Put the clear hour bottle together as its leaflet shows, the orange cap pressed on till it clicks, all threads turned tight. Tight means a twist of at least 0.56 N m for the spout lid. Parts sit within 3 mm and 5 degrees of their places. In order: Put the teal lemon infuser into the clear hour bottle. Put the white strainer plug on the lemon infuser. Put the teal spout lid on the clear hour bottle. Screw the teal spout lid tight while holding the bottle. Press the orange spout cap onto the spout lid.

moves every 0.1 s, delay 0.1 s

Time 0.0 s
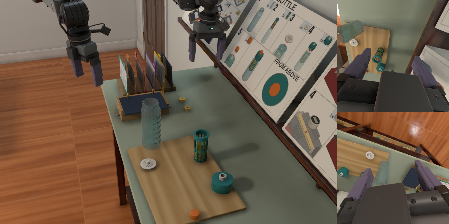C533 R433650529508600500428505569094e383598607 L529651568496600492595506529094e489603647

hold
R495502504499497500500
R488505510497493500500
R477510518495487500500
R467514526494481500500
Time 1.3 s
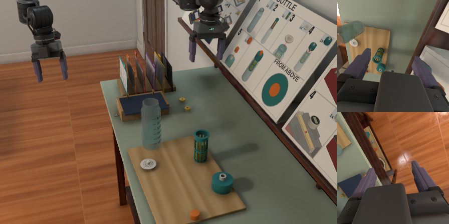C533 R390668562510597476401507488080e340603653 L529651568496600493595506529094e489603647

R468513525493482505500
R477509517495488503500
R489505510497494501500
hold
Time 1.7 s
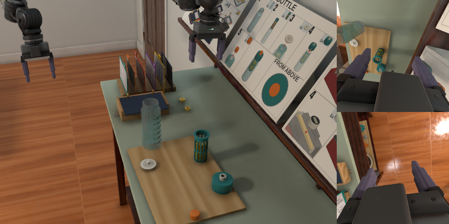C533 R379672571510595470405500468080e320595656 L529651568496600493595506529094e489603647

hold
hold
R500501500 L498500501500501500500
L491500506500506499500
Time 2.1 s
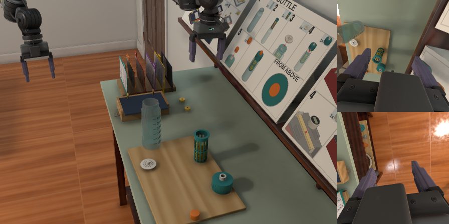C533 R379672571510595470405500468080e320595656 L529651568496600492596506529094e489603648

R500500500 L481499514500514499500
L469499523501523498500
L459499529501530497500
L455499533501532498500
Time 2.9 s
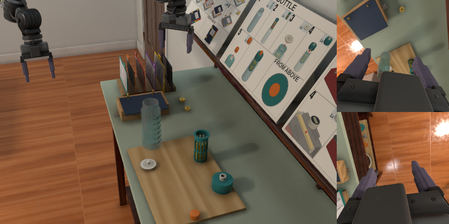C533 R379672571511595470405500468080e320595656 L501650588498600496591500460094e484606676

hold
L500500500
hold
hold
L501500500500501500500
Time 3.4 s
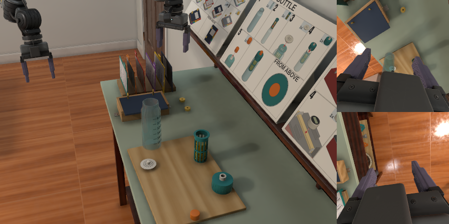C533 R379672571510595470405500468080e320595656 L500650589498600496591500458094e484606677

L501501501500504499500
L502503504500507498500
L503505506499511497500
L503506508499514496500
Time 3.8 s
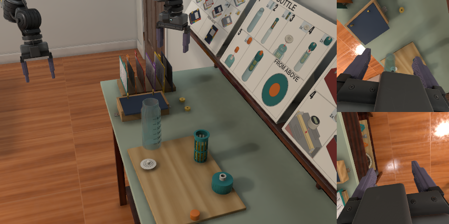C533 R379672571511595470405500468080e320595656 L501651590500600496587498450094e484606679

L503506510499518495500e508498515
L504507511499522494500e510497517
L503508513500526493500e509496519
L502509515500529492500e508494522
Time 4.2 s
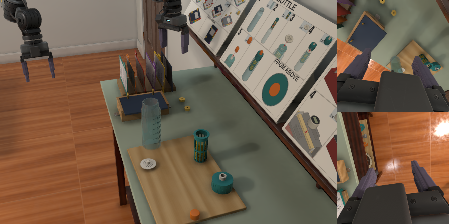C533 R379672571511595470405500468080e320595656 L502654594507600494567491427094e488605686

L502509516500532492500e509493524
L500509518501534491500
L498509519502536491500
L497508520503539491500
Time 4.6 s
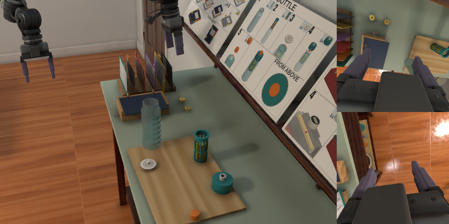C533 R379672571511595470405500468080e320595656 L502658602516598489521486403094e492601698

L495508520503541491500e511488525
L493507522504542491500e510487524
L490506523504542491500e511484525
L488505523504543491500e513482525
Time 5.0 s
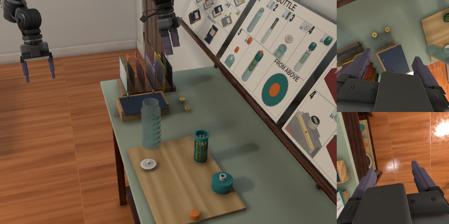C533 R379672571510595470405500468080e320595656 L499661611521596483457493410094e497595710

L486504523504543491500e513482523
L484503523504542491500e512482522
L483502524504541491500e511481521
L482500524504539492500e511481519
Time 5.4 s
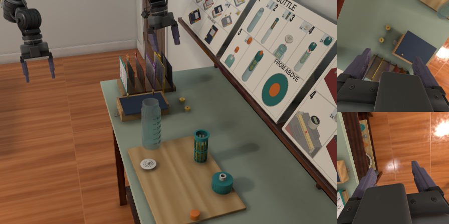C533 R379672571511595470405500468080e320595656 L493663622520595475411507455094e503586719

L482500524503538493500e512480518
L482499523502536493500e511481516
L481498522502533494500e510482513
L482497520502530495500e510483511
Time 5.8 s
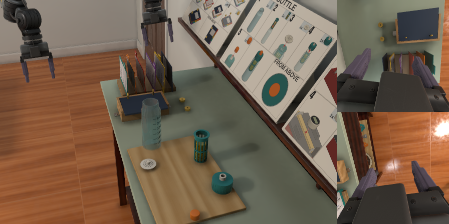C533 R379672571511595470405500468080e320595656 L485662632514594469402519511094e508578726

L484496518501527495500e509485510
L485496516500524496500e508486508
L487497514500520497500e507488507
L490497512500516498500e506490505
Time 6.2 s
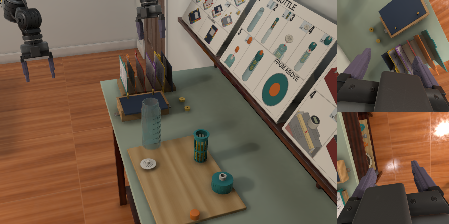C533 R379672571510595470405500468080e320595656 L478661640507594465416525549094e512572730

L491497510500512498500e504492504
L494498507500509498500e503495502
L497499503500505499500e502497501
L499499501500502500500
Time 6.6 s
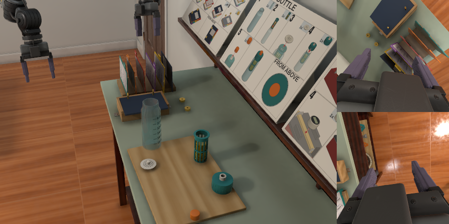C533 R379672571510595470405500468080e320595656 L474660644504593464427527562094e513569731

hold
hold
hold
B501499503
B503496509
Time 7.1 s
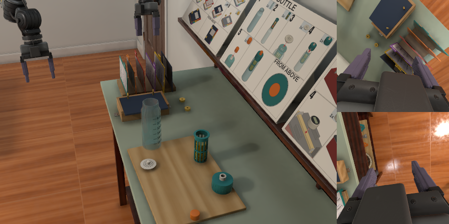C533 R379672571511595470405500467080e320595655 L474659644504593464427527563094e513569731

B506493516
B509490522
B511487529
B514485535
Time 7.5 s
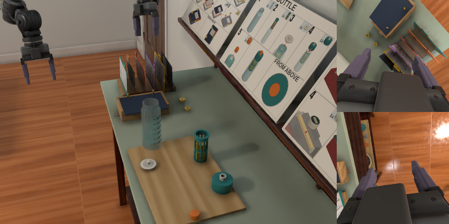C533 R382672565512595471407500462080e318595644 L473659643506593465424527559094e505569733

B516483541
B518480547
B521477552
B523476557
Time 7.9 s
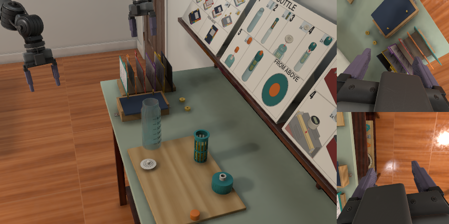C533 R390672552516595473413500450080e316595620 L469659642510593466416527548094e488569735

B525474562
B526472566
B528471569
B529470573
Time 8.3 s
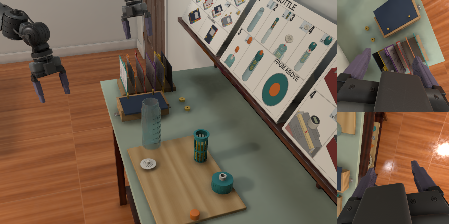C533 R404672534521595476425500434080e319595585 L464659638517593468409527531094e464569733

B531468576
B532467579
B532467580
B533467581
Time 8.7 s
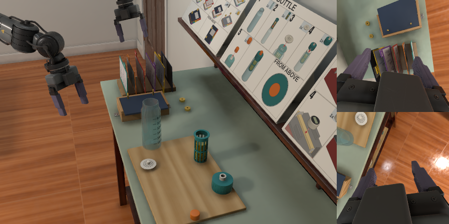C533 R426672517526595482443500418080e331595546 L460659632524593473404527508094e437569725

B533466582
B533466582
B533466581
B533467581
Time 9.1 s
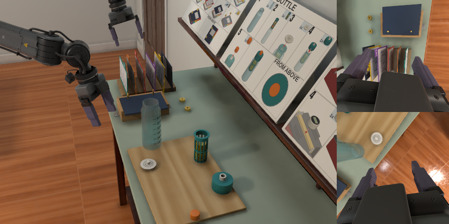C533 R453672505530595489465500406080e354595509 L456659626530593480405527483094e411569709

B532467580
B531468577
B530469574
B529470571
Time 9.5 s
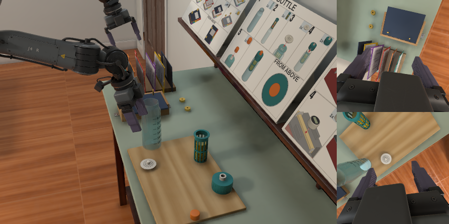C533 R481672501531595497489500401080e384595481 L455659618534593488412527461094e391569689

B527472568
B525474564
B524475559
B522477554
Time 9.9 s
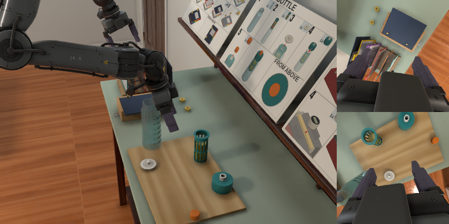C533 R505672503531595503510500401080e413595464 L455659613536593495422527443094e378569668

B519479549
B516481544
B514484537
B512486531
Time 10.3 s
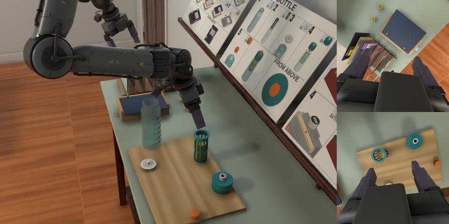C533 R522672507531595508525500403080e435595455 L456659608536593501431527432094e372569653

B510489525
B507492519
B505495512
B502498505
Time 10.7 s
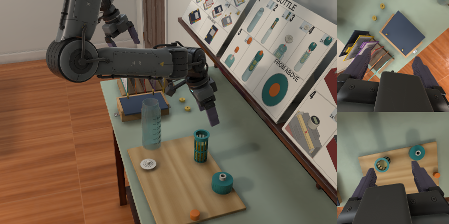C533 R530672510530595510532500405080e445595452 L457659606536593503436527428094e370569646

hold
hold
hold
hold
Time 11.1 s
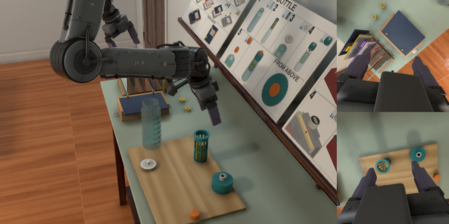C533 R530672511530595510532500405080e445595452 L457659606536593504437527428094e370569646

hold
R497507505
R494515511500501500500
R491524517500502500500
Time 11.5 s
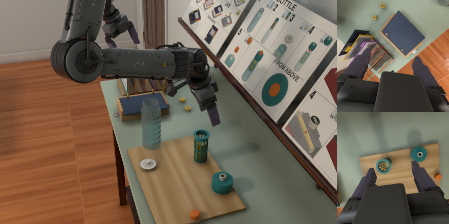C533 R529676513530595510531500405080e446595453 L457659606536593504437527428094e370569646

R489530520
R490526518499501500500
R493517512
R497508506
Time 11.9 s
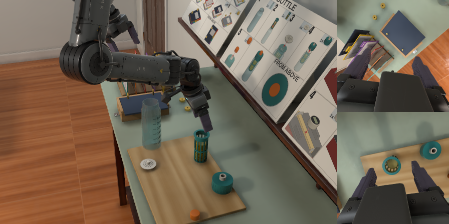C533 R525687520530595509529499404080e450598456 L457659606536593504437527428094e370569646

hold
hold
R501508500
R503517501501501501500
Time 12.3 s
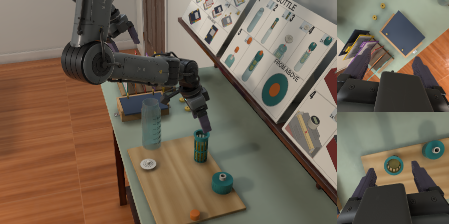C533 R525689521530595509530500404080e451598457 L457659606536593503437527427094e370569646

R503520502
R503519502500500500468
R502515501
R501511500
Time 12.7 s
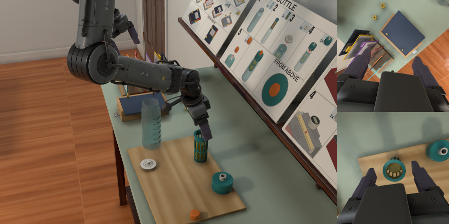C533 R526697521529595509529500404079e453600461 L457659606536593504437527428094e370569646

R500506500
hold
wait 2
R500500500500500500491
hold
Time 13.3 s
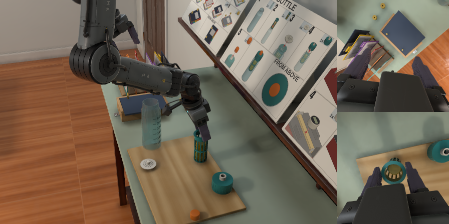C533 R526698521529595509529500404054e453601462 L457659606536593504437527427094e370569646

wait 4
R500501500
hold
hold
R499491500
R498480501500499500500
R494470503500493500500
R489463506500487500500
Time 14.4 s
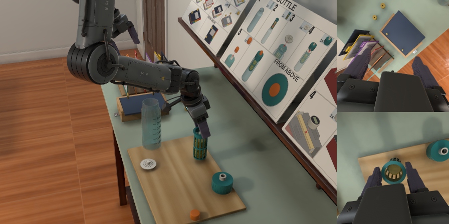C533 R525692522529595510531500405054e451599458 L457659606536593503437527427094e370569646

R481456509500481500500
R476451512500477501500e493486476
R474450514500475501500e492488481
R474451514500474500500e487492491
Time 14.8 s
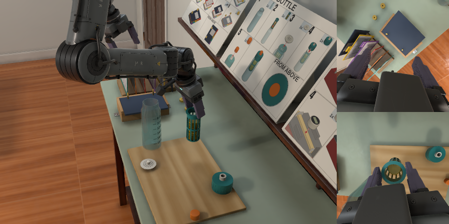C533 R516672526524595518558500419054e448593448 L457659606536593503437527427094e370569646

R473456514500476500500
R475461513500478500500e471504523
R472466514500478500500e460508541
R463473517500477501500e461506546
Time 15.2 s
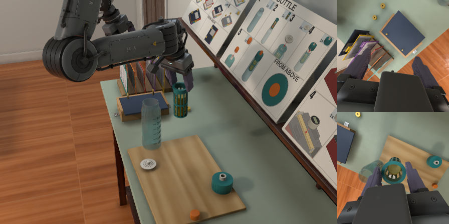C533 R504652532517595526584500445054e435594456 L457659606536593503437527427094e370569646

R457478519500475501500e467503544
R454484521500475500500e480499523
R457494521500478500500e500498497
R472505513500483501500e519501479
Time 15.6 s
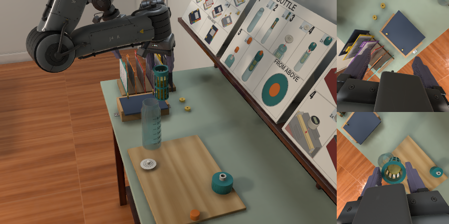C533 R486643540507595530598500479054e428594463 L457659606536593504437527427094e370569646

R487511506500489501500e527501477
R495508502500494501500e517502486
Re504501497
Re499500500
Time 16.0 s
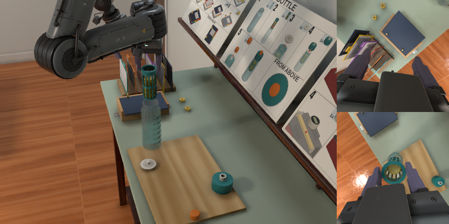C533 R480646543502595530600500494054e436594457 L457659606536593504437527428094e370569646

Re499500499
Re500501500
Re500501500
R500501500
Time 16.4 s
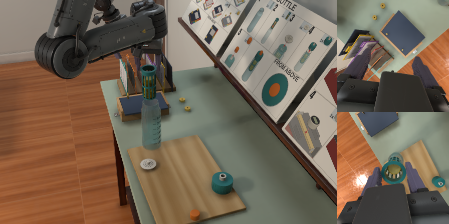C533 R480646543501595530600501494054e436594458 L457659606536593504437527427094e370569646

R502506501498500500500
R503512502
R502517502499500500500
R501522499
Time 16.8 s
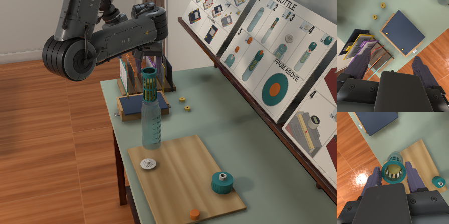C533 R481651543501596528600500494054e445594452 L457659606536593504437527427094e370569646

R499529499
R500536499
R500539499
R500536499
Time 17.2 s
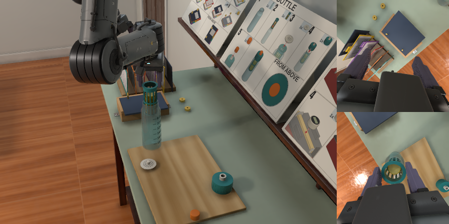C533 R481667543501596528600501494054e460592444 L457659606536593504437527428094e370569646

R500527499
R500518500500500500512
R500513500
R500509500
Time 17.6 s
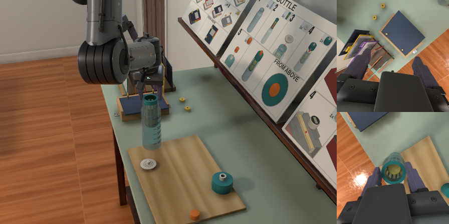C533 R481676543501596528600501494054e462593445 L457659606536593504437527427094e370569646

R500504500
hold
hold
hold
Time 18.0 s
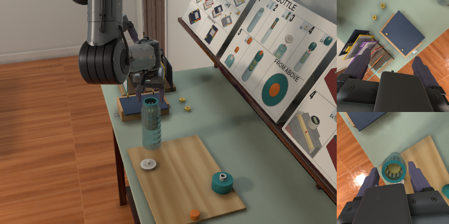C533 R481677543501596528600501494066e462593446 L457659606536593504437527427094e370569646

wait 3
R500501500
hold
hold
R499489499
R499481494500501499470
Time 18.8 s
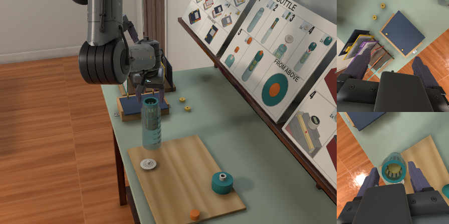C533 R481675543501596528600501494066e462593445 L457659606536593504437527427094e370569646

R498488476500507500500
R496501461499513500500
R496523459499515500500
R497542465500515500500
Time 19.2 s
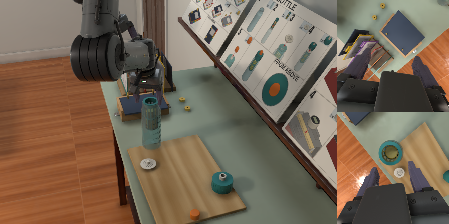C533 R479677529506596526597500478055e460585435 L457659606536593503437527427094e370569646

R497549468501515499500
R497550468501515499500
R497549471501514499500
R498546476501513499500
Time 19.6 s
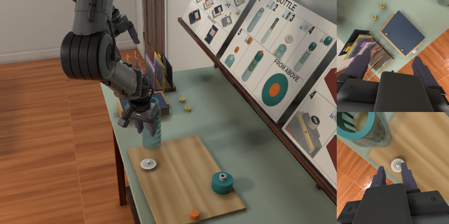C533 R478699515513596526590500456036e455585436 L457659606536593504437527427094e370569646

R498536485500510500500
R500524494500507500500
R501512499
hold
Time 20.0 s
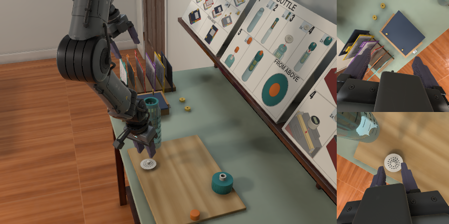C533 R478711511516596525584500446036e452589441 L457659606536593504437527427094e370569646

hold
R500500500
R500502500
R502509503
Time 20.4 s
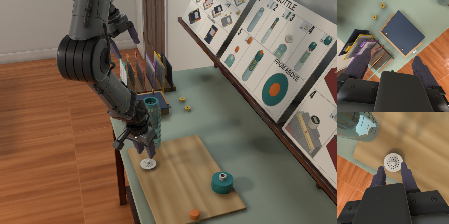C533 R478711511516596525584500446036e452589442 L457659606536593504437527427094e370569646

R503517505
R503519505
R502516503500500500471
R501513501
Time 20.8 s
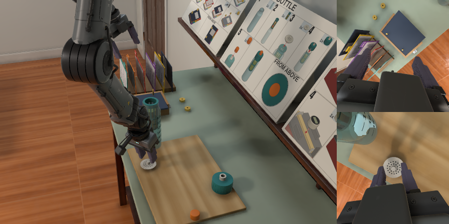C533 R479719513516596525584500447036e453594448 L457659606536593504437527428094e370569646

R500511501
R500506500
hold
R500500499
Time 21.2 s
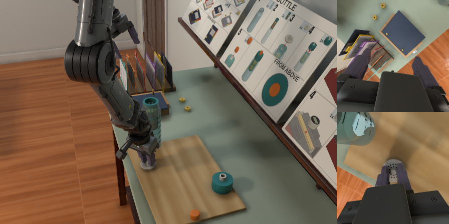C533 R479722513516596525584500447011e453595450 L457659606536593504437527427094e370569646

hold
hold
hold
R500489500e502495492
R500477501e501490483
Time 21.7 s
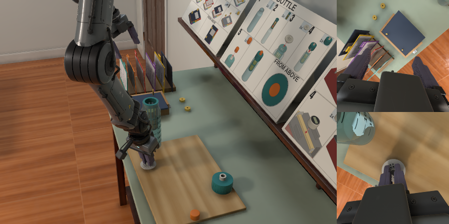C533 R479720513516596525584500446011e453594449 L457659606536593504437527428094e370569646

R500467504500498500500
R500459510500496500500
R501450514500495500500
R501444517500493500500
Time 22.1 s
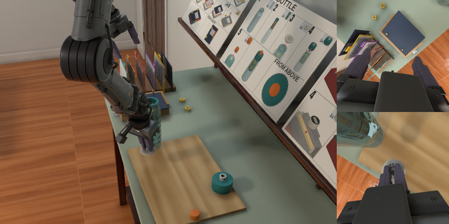C533 R479702517515596525587500451011e454587439 L457659606536593503437527427094e370569646

R501441518500492500500
R501442519500493500500
R501444522500493500500
R502449528500492500500
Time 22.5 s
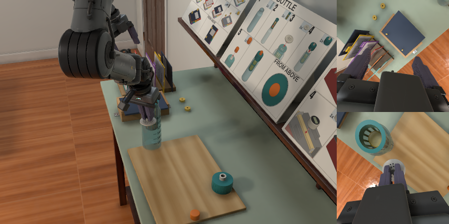C533 R480676525511596527592500461011e456582432 L457659606536593503437527427094e370569646

R504468538500492500500
R504490544500493500500
R502506533500495500500
R501513515500497500500
